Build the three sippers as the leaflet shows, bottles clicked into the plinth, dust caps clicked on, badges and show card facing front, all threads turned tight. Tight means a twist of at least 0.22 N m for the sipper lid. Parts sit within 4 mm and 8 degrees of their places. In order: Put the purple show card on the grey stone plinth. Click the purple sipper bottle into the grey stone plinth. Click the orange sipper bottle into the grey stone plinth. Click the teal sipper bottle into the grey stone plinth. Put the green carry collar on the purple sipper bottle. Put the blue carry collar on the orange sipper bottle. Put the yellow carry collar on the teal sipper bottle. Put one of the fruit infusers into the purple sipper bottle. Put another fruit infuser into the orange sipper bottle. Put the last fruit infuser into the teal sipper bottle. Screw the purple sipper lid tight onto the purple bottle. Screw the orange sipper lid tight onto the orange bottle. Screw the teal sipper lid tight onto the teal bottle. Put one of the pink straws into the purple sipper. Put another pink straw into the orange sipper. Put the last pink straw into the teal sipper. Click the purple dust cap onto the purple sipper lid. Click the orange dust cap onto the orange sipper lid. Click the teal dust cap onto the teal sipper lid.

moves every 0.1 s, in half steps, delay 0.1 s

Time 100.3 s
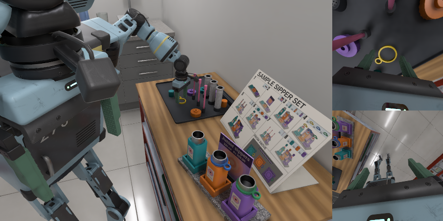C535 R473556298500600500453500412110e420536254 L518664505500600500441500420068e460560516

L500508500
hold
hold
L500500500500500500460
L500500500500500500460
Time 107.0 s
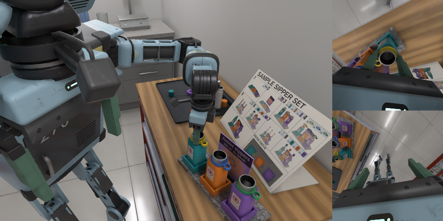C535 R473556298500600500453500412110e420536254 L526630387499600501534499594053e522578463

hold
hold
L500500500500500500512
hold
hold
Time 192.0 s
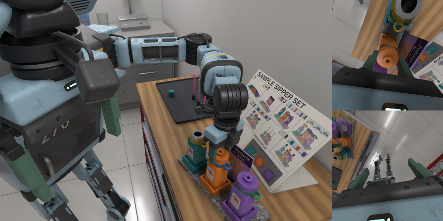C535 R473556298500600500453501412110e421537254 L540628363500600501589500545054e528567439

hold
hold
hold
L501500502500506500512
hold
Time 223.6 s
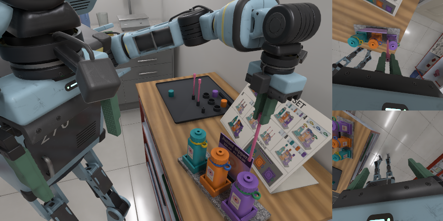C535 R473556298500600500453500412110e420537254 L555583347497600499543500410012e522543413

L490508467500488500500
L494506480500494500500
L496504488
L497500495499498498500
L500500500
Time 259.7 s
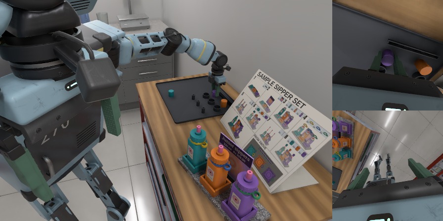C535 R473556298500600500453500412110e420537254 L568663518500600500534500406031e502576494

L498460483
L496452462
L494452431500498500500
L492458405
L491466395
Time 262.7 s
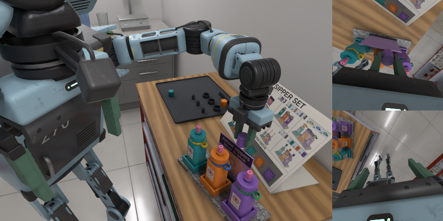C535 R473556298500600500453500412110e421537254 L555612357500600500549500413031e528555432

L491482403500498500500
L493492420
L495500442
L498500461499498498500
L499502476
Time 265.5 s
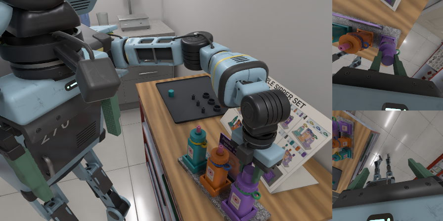C535 R473556298500600500453500412110e420537254 L553619339507600504550500414031e524559410

L500516500e500500496
L500516500
L500520500
hold
hold
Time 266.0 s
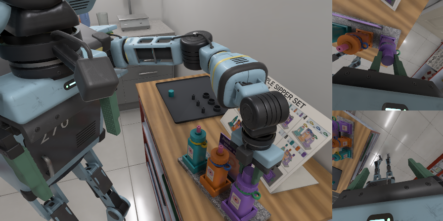C535 R473556298500600500453500412110e420537254 L553620339507600503551499414031e524559410

hold
L499510498
L499500498
L499498498
L499496498
hold
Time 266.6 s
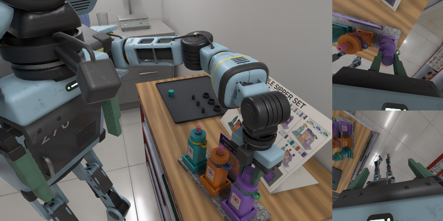C535 R473556298500600500453500412110e420537254 L553620339507600504551500414031e524558409

hold
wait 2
L500498500
hold
L500498500
hold
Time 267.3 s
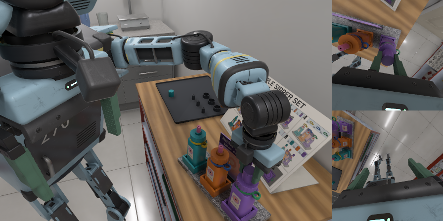C535 R473556298500600500453500412110e420537254 L553619339507600504550500414031e524558409

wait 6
L500508500
L498514501
L498518501
L499522498
L499524498
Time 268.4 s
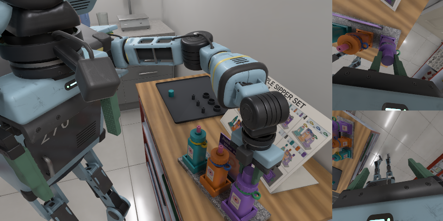C535 R473556298500600500453500412110e420537254 L553620339508600504551499414031e524559410

L499526498
hold
hold
L497514499
L497502499
L499498498
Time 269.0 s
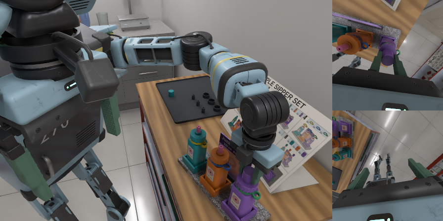C535 R473556298500600500453500412110e420537254 L553620339508600504551499414031e524559410

L499498498
hold
L497498499500500500500
hold
hold
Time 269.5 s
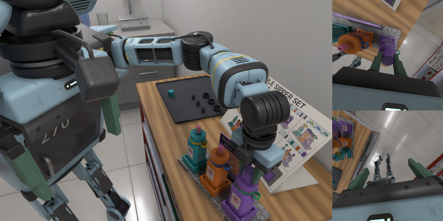C535 R473556298500600500453500412110e420537254 L553620339507600504551500414031e524559409

hold
hold
hold
L500498500
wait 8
L500508500
L500516500
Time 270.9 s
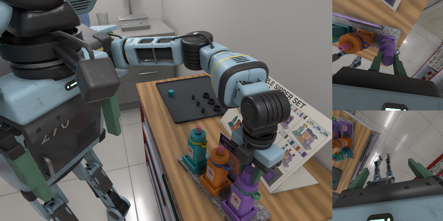C535 R473556298500600500453500412110e420537254 L553620339507600504551500414031e524559409

L499522498
L497526499
L499530498
L500532500
hold
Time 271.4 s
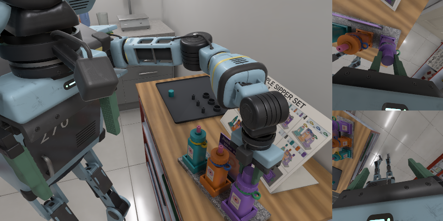C535 R473556299500600500453500412110e420537254 L553620339507600504551499414031e524559409

L499530498
L497516499
L497502499
L497496499
L499494498
hold
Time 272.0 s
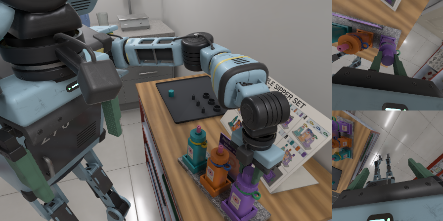C535 R473556298500600500453500412110e420537254 L553620339507600505551500414031e524559409

hold
hold
hold
L500498500
Le499492498
hold
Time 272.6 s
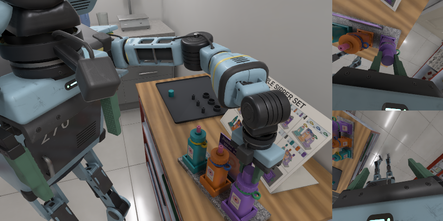C535 R473556298500600500453500412110e420537254 L553619339507600504551500414031e524558409

hold
hold
hold
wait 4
L500498500496500506500
L501496502493500513500
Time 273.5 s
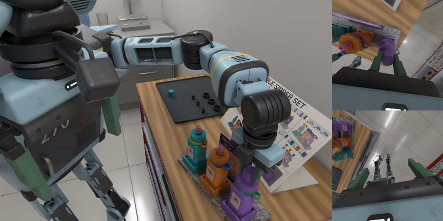C535 R473556298500600500453500412110e420537254 L553619339504600503550500414031e524558410

L501500502495500512500
L501506502496500506500
L500508500499500503500
L500506500
hold
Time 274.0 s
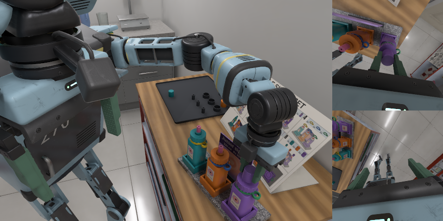C535 R473556298500600500453500412110e420537254 L554620339500600501551501414031e525560410

hold
hold
L500506500
L500514500
L500518500
L500520500
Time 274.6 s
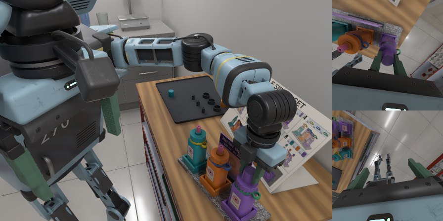C535 R473556298500600500453500412110e420536254 L554621339500600500551500414031e525560410

L500522500
L500524500
hold
L500522500
L500512500
L500504500
L500500500
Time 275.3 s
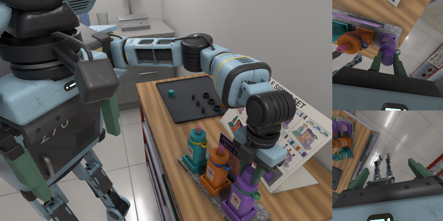C535 R473556298500600500453500412110e420537254 L554621339501600501551500414031e525561410

L500498500
hold
hold
hold
hold
L500500500499500503512
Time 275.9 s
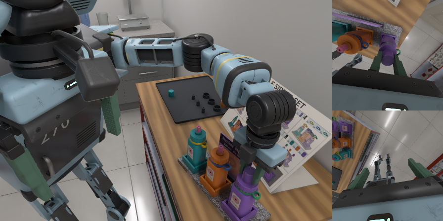C535 R473555298500600500453500412110e420536254 L554621339500600501550500414031e525560410

hold
L500500500501500502500
hold
hold
hold
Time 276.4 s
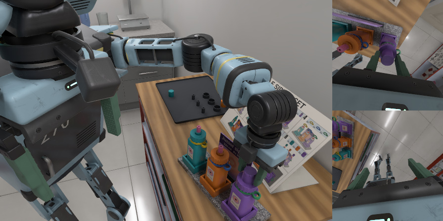C535 R473556298500600500453500412110e420537254 L554621339500600501550501414043e525561410

L500490500
L500476500
L499466503
L497464508500500500505
L493466530e507474535
L489474557
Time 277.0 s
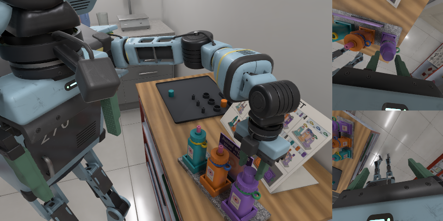C535 R473556298500600500453501412110e420537254 L553613341500600501550501414048e525556413

L487492583
L484510600500502500500
L486522608
L489524609e497506612
L490524608501502502500e489506607
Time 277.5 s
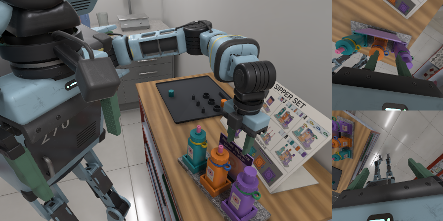C535 R473556298500600500453501412110e420537254 L549614368500600500550500413048e527556441

L493524609e483512603
L496526610501502502500e476516602
L499528608e471516596
L503532606500502500500
L505534605
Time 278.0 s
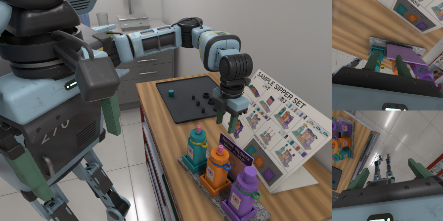C535 R473556298500600500453501412110e420537254 L548621394500600500548500412048e521560468

L507534606500502500500
L510534607
L514534605502502499500
L515536604
L520534604500502500500
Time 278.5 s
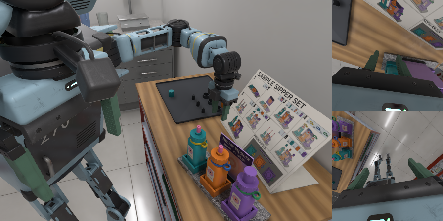C535 R473556298500600500453501412110e420537254 L551631425500600500547500411048e508566488

L522534604500502500500
L526534603500504500500
L528534603
L530534602
L533534600502502499500
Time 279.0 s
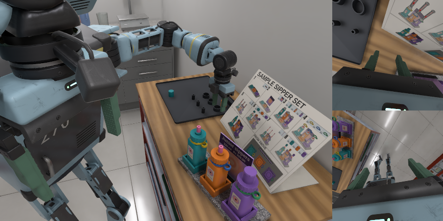C535 R473556298500600500453501412110e420537254 L557639450499600500545500410048e498569498

L536534601
L538534600
L539534597
L541534593e511500490
L540530583501502497500e523500484
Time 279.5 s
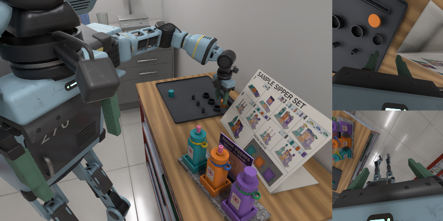C535 R473556298500600500453500412110e420536254 L568649479499600500544500410048e498570498

L536522569
L526518550
L517512534500500500500
L510508520
L505504511
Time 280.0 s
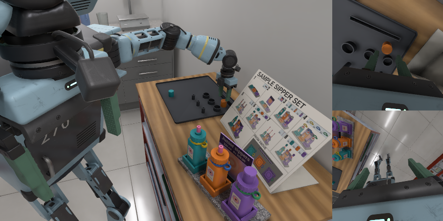C535 R473556298500600500453500412110e420537254 L574654492500600500543500410048e502571494

L504500503
L501500502
hold
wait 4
L502510499
L504522498
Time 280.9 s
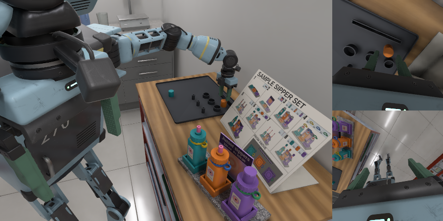C535 R473556298500600500453500412110e421537254 L575654493500600500543500410048e503572494

L504534498
L502538499
L500532500
L500522500
L500514500
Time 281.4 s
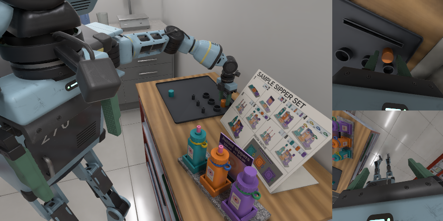C535 R473556298500600500453500412110e421537254 L575663492500600500543500410048e506575491

L500508500
hold
hold
L500500500500500500460
L500500500500500500460
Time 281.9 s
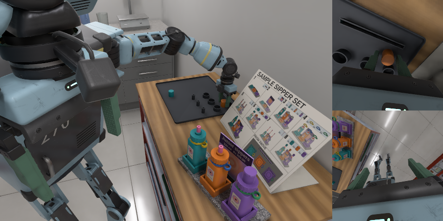C535 R473556298500600500453500412110e420537254 L575664492500600500543500410038e506575490

L500500500500500500460
L500500500500500500468
hold
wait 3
L500488500
L499476498
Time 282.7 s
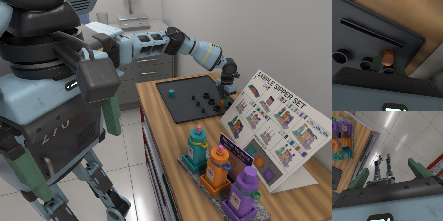C535 R473556298500600500453500412110e420537254 L575662492500600500543500410031e506575491

L496460488
L493450472
L486444446
L479444423
L474448410
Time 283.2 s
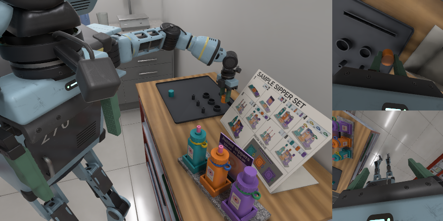C535 R473556298500600500453500412110e421537254 L572648479500600500543500410031e501571496

L472454406499498503500
L474458405
L475462403500498500500
L474464401500498500500e514486488
L471466400e521484480
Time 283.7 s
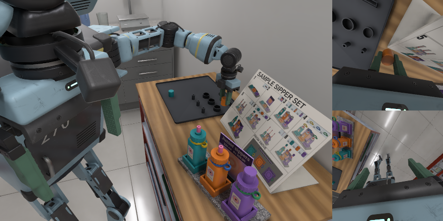C535 R473556298500600500453500412110e421537254 L565639456500600501544500410031e501568496

L471466400498498501500
L472468402
L472468402499498503500
L472464402
L473464399500498500500e536480457
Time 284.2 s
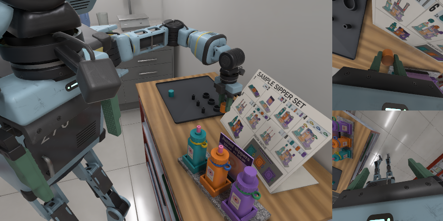C535 R473556298500600500453500412110e420536254 L557629427500600500546500411031e509565488

L473466399500496500500e539478449
L472466402e536480448
L472466402498498501500e535480441
L472468402e533476438
L472466402500498500500
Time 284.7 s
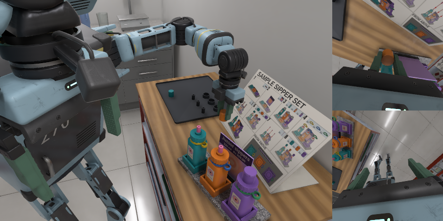C535 R473556298500600500453500412110e420536254 L550619400500600500548500412031e518559473

L472466402500498500500
L473466399
L474468401498498501500
L473470404
L475478416e514480426
